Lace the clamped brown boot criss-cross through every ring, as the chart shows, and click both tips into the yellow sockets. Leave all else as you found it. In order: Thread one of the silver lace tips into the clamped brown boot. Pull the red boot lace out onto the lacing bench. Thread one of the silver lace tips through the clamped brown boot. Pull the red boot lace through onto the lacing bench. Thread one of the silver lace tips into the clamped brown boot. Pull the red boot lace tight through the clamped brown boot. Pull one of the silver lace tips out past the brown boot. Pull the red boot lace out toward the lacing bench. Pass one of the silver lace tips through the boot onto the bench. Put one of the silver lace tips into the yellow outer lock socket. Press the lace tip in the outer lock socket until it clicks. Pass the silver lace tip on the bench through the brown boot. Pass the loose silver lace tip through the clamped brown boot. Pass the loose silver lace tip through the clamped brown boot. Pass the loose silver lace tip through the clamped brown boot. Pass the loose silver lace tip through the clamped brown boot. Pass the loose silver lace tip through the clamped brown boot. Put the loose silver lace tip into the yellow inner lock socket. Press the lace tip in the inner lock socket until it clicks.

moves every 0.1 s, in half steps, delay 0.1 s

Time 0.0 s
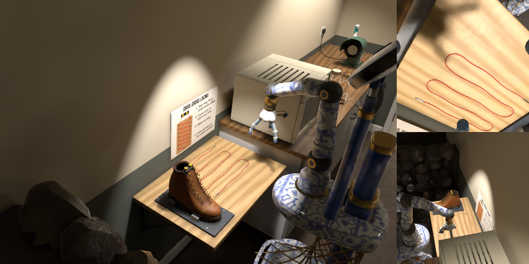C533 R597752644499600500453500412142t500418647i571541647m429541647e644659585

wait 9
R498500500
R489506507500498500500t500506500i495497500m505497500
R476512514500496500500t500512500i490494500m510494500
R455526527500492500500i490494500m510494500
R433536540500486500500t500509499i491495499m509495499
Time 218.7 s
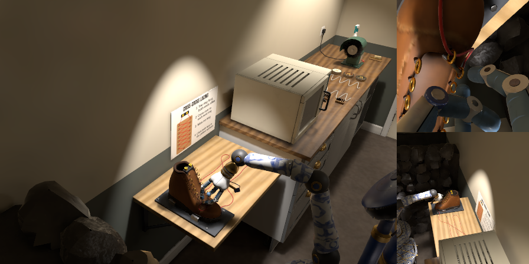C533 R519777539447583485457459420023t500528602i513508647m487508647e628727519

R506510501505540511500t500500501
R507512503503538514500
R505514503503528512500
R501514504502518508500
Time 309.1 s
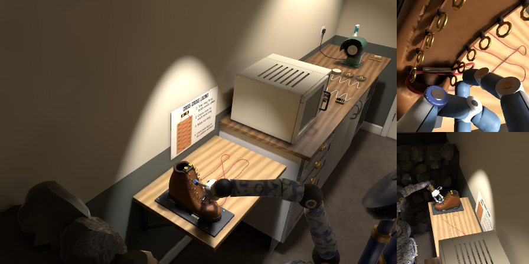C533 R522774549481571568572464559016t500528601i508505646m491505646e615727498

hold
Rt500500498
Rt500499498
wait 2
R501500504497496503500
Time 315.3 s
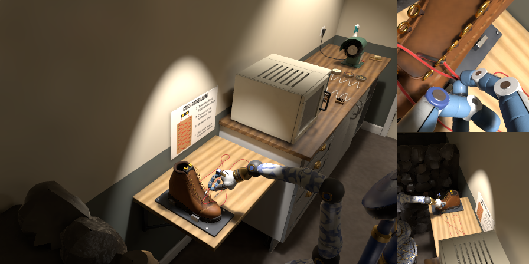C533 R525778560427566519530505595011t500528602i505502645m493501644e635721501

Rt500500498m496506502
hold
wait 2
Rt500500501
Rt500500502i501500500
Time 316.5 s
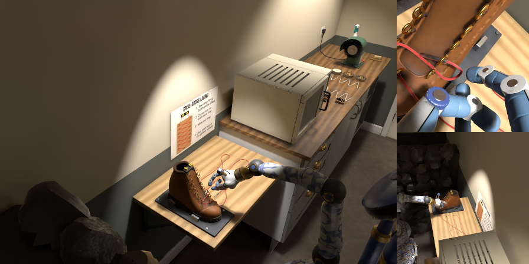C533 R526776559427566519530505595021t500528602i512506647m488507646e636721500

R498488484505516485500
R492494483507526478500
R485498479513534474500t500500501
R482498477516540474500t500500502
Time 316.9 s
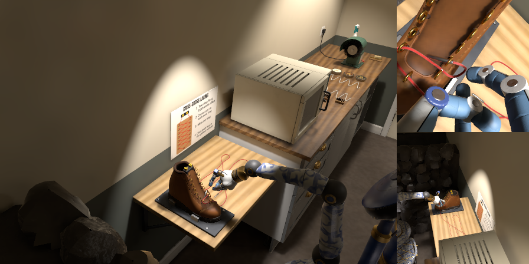C533 R526774556439573531542497591021t500528600i512506647m488507646e636721498

R480496478520544473500
R482496477523544474500
R483496479524540480500
R485498481523534484500t500500499
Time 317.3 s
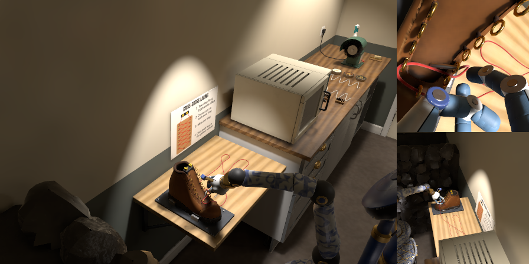C533 R523774551465576555564476573021t500528602i512506647m488507646e626723499

R489500486518524488500t500500498
R493500489511514493500
R499500496505508497500
hold
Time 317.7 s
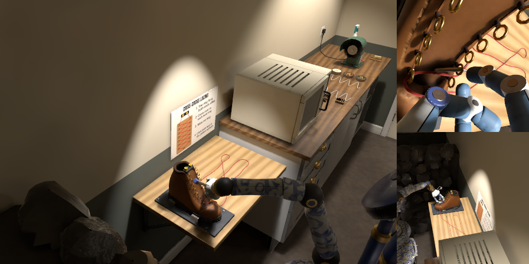C533 R522773549480571567572464560021t500528601i512506647m488507646e616727498

Rt500500501
Rt500500502
Ri498499500m501499500
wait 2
Rt500500499
Rt500500498
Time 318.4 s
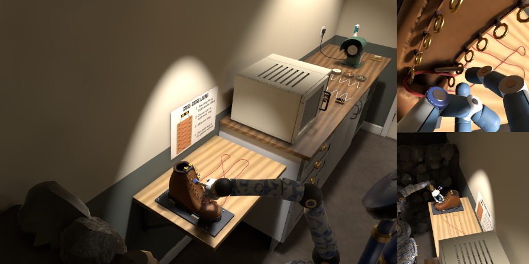C533 R522774549481571568572464559019t500528601i510505647m489506646e615727498

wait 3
Rt500500501
Rt500500502
hold
hold
R495502497495498495500
R490506492489496488500t500500499
R488512491486494485500t500500498
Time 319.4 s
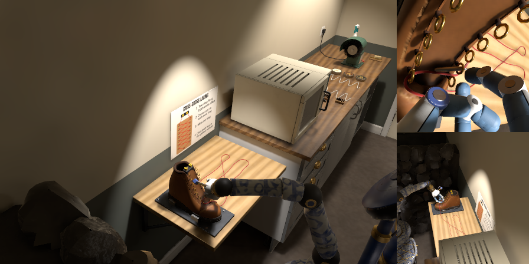C533 R522774549481572567571463560019t500528602i510505647m489506646e614727499

R486514493486494483500
R487514499489496488500
R491516504
R496512507t500500501
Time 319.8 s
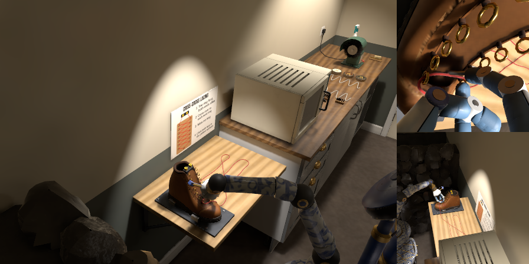C533 R519777547487579559565462566019t500528600i510505647m489506646e608731501

R497508507t500500502
R499506506
R499506504i500501500m501500501
Rm501501501
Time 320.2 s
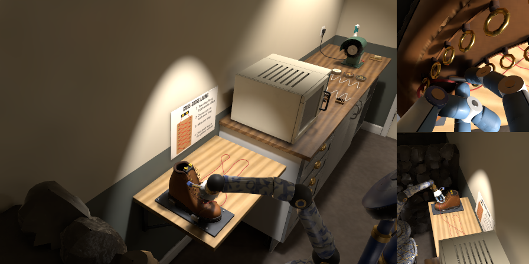C533 R518779548487580559565462566018t500528602i510505647m490505646e607731502

Rt500500499i500502500m501503502
Rt500500498i500503500m501504502
Rm501505502
Ri495500500m505502501
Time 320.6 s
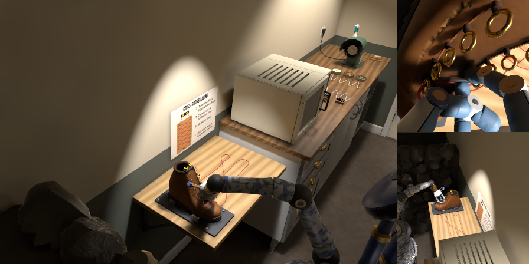C533 R518779548487580559565462566018t500528601i511506647m490505647e607731502

Ri491497499m507501499
Rt500500501i491497500m509499498
Rt500500502i490497499m510498496
Ri488496497m511498494
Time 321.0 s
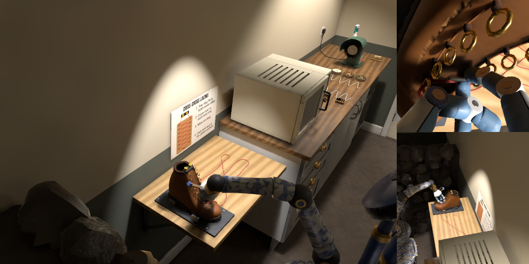C533 R518779548487580559565462566017t500528601i509505648m491505648e607731502

Ri487496494m511498493
Ri488497493m510499494
Rt500500498i492501495m511499493
Ri494504496m512499493
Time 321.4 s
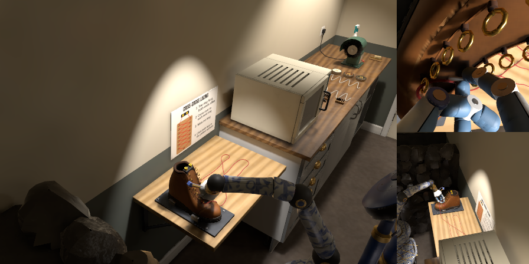C533 R518778549487580559565462566015t500528602i508503649m492504647e607731502

hold
hold
hold
hold
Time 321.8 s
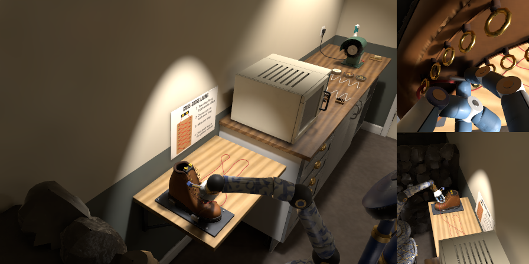C533 R518779549487580559565462566016t500528600i510505647m493505646e607731502

R499500502500500502500
R499498502503500503500
R498498500
hold
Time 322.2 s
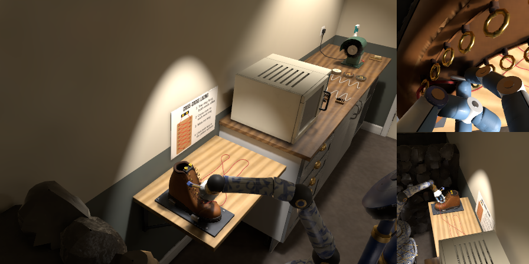C533 R518779549486579560565462566016t500528600i510505647m494505645e607731502

R498498500500500502500i496497499m498499502
Ri494495497m498498503
Ri491493496m499497502
Ri490492495m501497502
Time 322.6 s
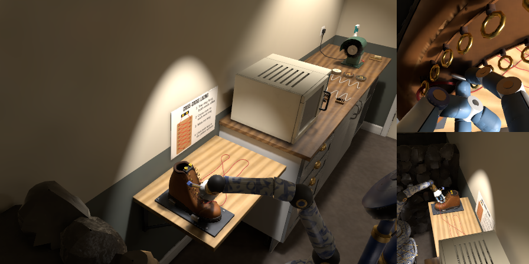C533 R518778549485578560566463565016t500528600i509505648m492504647e607731501

Ri489493495m503498500
Rt500500501i490496495m506500498
hold
R500502500500500500500
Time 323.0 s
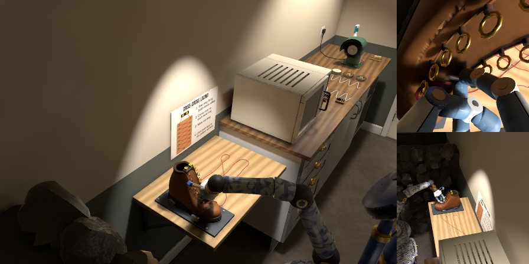C533 R518778549485578560566463565013t500528601i505500646m490502649e608731501

hold
hold
R500500498
R501500498
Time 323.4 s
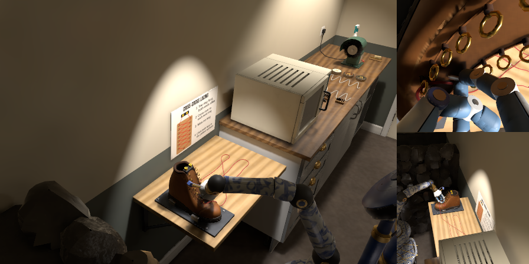C533 R518778549485578560566463565013t500528601i505500646m490503649e608731501

hold
hold
hold
hold
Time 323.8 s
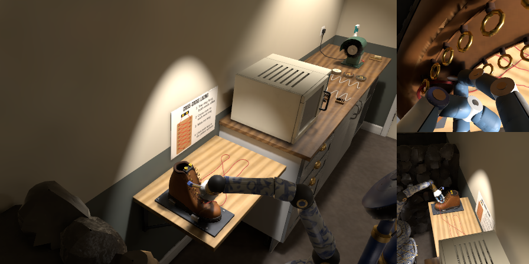C533 R518778548485578560566463565013t500528601i504500645m490503649e608731501

R500500498
hold
R499502496
hold
hold
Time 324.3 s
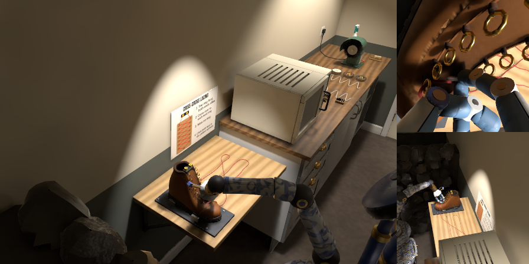C533 R518778548485578560566462565013t500528601i504500645m490503649e608731501

hold
Rt500500499i508504502m494507500
Ri510506502m494510500
Ri509505500m495511499
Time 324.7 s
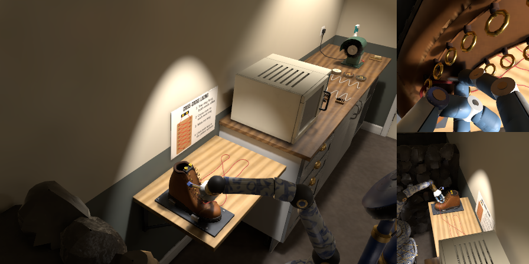C533 R518778548485578560566463565016t500528601i506501646m488506649e608731501

Rt500500501i508505501m499503498
Rt500500502i501501501m501500497
Ri499500501m503497497
Ri497499500m504495497
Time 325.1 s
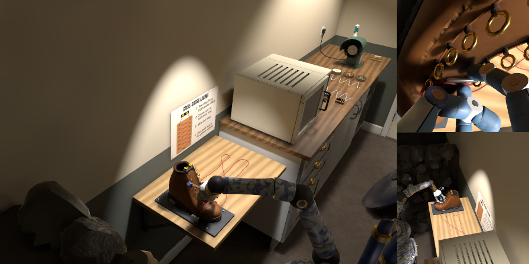C533 R518778548485578560566463565024t500528602i514506647m487509646e608731501

Rm503496500
Ri499501499m500499501
Rm499501502
hold
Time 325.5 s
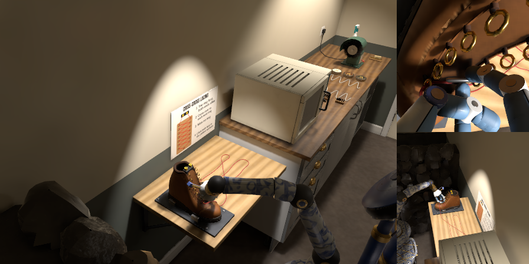C533 R518778548485578560566463565019t500528602i512505647m489506645e608731501

Rt500500499i500501500m499501501
Rt500500498
R502502500500504502500
R502504501500510502500
R500504502502510500500t500500501
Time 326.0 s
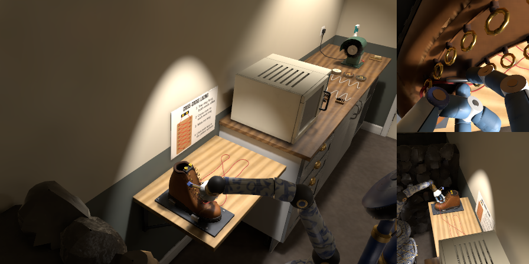C533 R518779548486578561568463564020t500528601i511506646m488507646e608731501

R497504503502508500500
R497502503504504501500t500500502
R499502502505502505500i500501500
R499500502508502506500
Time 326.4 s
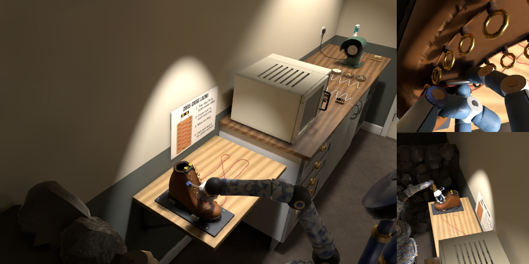C533 R518779548488577563571462560021t500528602i511506646m488507646e606732501

R499498502508502506500
Rt500500498
hold
hold
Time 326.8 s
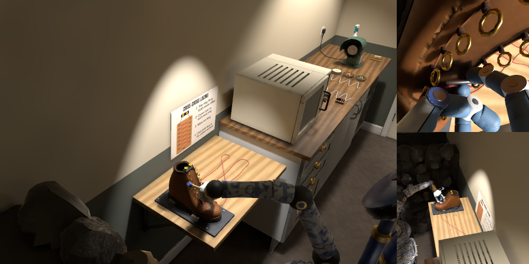C533 R517779549486574566573462557021t500528602i511507646m488507646e607731500

Rm501499501
Rm502499501
R499502502t500500501
Rm502499500
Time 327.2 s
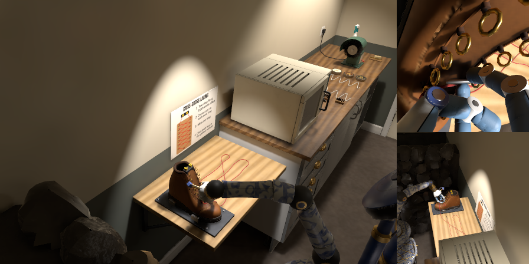C533 R517779549486574566573462557021t500528601i511507646m488507647e607731500

Rt500500501
R497502505t500500501m501499498
hold
Rt500500499m500499497
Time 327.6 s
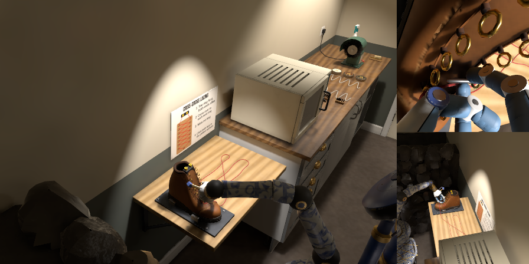C533 R517779549486574566573462557020t500528602i511507646m489507647e606731500

Rm499500499
Ri501500501m499500501
Ri502500502
Ri500499502m501499502
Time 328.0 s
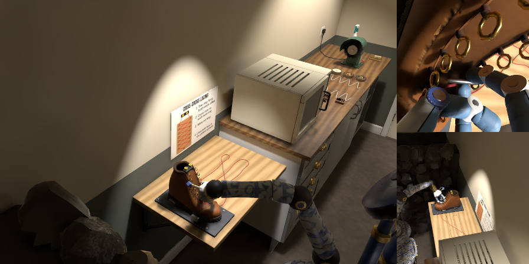C533 R517779549486574566573462557020t500528601i511507646m489507645e606731500

Rt500500501i498499501
Ri497499500m500499501
Ri498500498
Rt500500501m499498500
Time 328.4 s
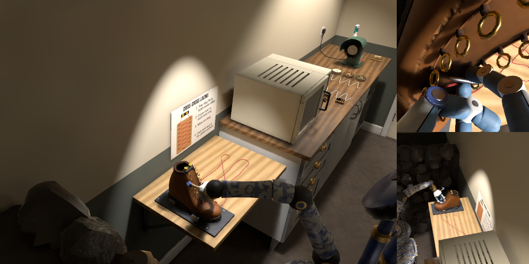C533 R517779549486574566573462557019t500528602i511506648m490507647e606731500

Ri499500497m499497500
Rt500500499m498496500
Ri498500498
Ri498500500m498495500
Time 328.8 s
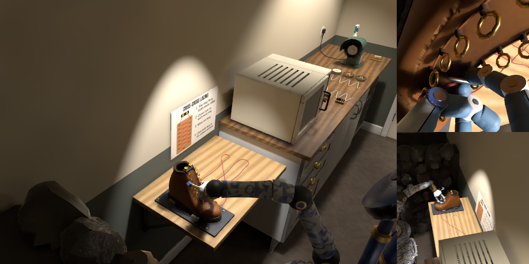C533 R517779549486574566573462557019t500528602i510506645m490506646e606731500

Ri498500501
R498504500i498500502
Rt500500501i498499502m498495501
Ri499500502
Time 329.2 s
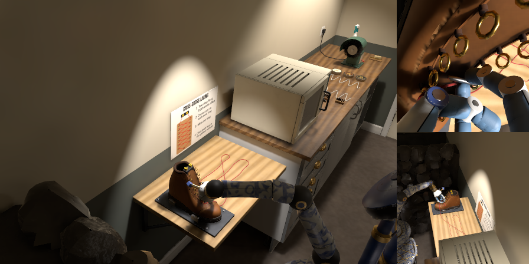C533 R517779549486574566573462557018t500528601i510506647m490506647e606731500

hold
R499506502500500502500i499500499
hold
R499506502500498502500
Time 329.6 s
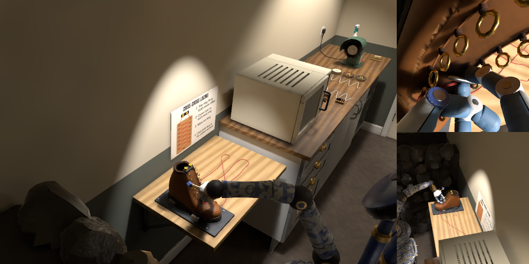C533 R517779549486573567573462557018t500528602i510505648m491505647e607731500

R497506503500498502500
R497506503500500502500
hold
hold
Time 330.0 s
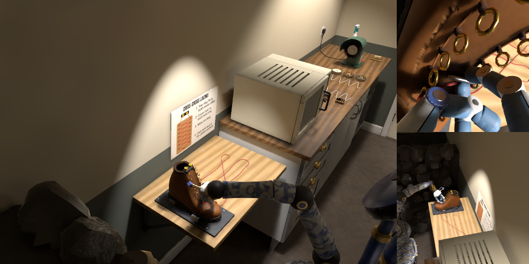C533 R517779549485573567573463557018t500528602i510505648m491505647e607731499

hold
R499506502
R499504502
hold
R499504502
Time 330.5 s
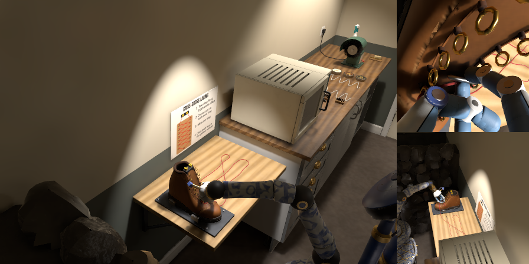C533 R518779549485573567573463557018t500528602i510505648m491505647e607731499

hold
hold
Rt500500498i494499498m504499499
Rt500500499i491498498m507498499
Ri489497496m509497498
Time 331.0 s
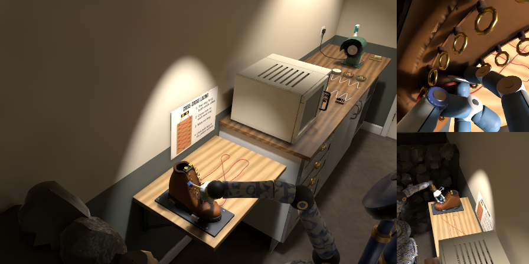C533 R518779549485573567573463557017t500528602i510505647m491505647e607730499

Rt500500501i487497495m510496497
Ri486497493m510495496
Rt500500502i484497492m511494494
hold
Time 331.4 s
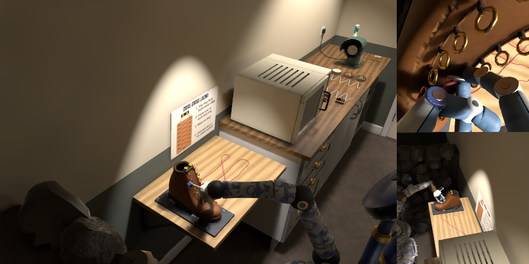C533 R518779549485573567573463557016t500529601i509504648m492505648e607730499

hold
hold
R498504500
hold
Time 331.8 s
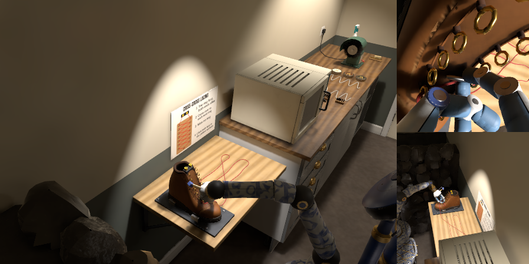C533 R518779549485573567573463557015t500529603i508504648m492505648e607730499

R500502500
hold
R500500500
R501500498
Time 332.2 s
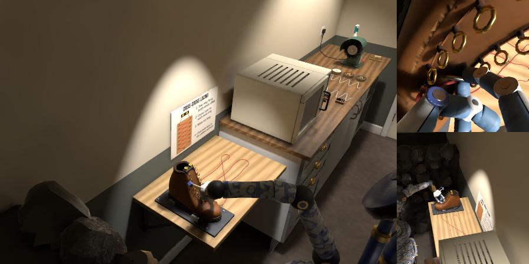C533 R518778549485573567573463557015t500529603i508503648m492504648e608730499

hold
hold
R500500500
hold
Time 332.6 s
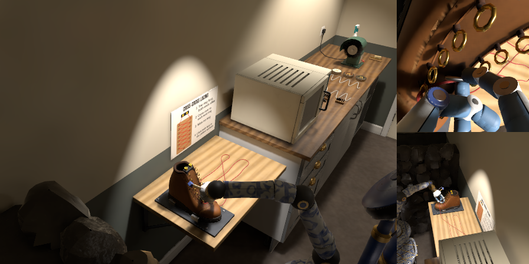C533 R518778549485573567573463557015t500528603i508502647m492504648e608730499

hold
hold
R500498498
R497498497
R496500493
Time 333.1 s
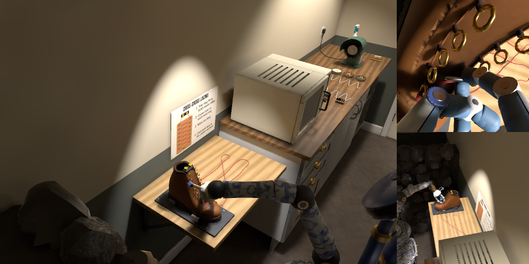C533 R518778549485573567573463557015t500529603i508502647m491503648e608730499

R496500493
R496500493
R494500493
R494498491
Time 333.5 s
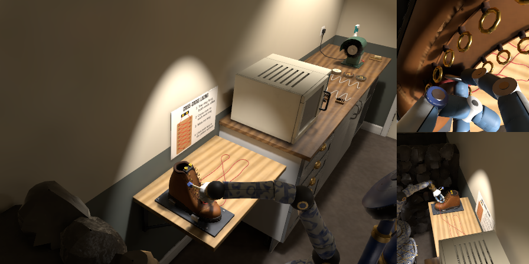C533 R517778547485573567573463557014t500529603i506502647m491502648e607730499

hold
hold
hold
R507490496
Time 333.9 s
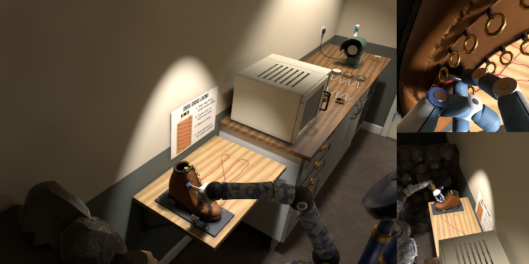C533 R516778546485573567573463557014t500529603i506502647m490502648e607731498

R512482491
R516476488
R514478491
R509486494
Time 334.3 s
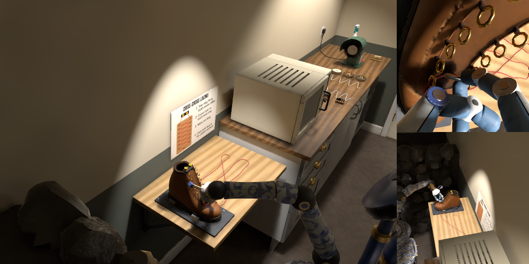C533 R519775545485573567573463557014t500529603i506502647m490502648e609730498

R503494495500500502500
R496498493500500508500
R491496488498498519500
R480492476496494536500
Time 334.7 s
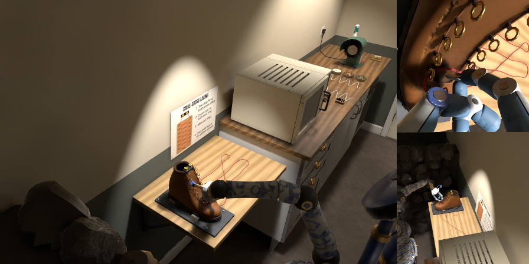C533 R519773543483572567574465557014t500528603i506502647m490501648e611728497

R473488463493492551500
R470488458492492555500
R466492461491494551500
R455498465494494536500
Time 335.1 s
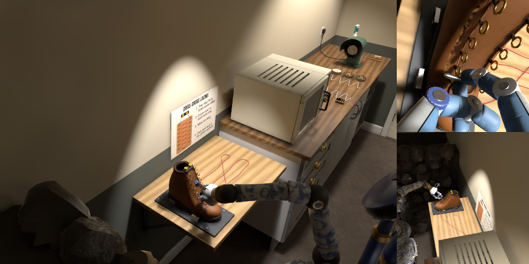C533 R514771537459566563579491561014t500529603i506502647m490501648e620724495

R441504467497496521500
R424510466
R421512469
R432512475
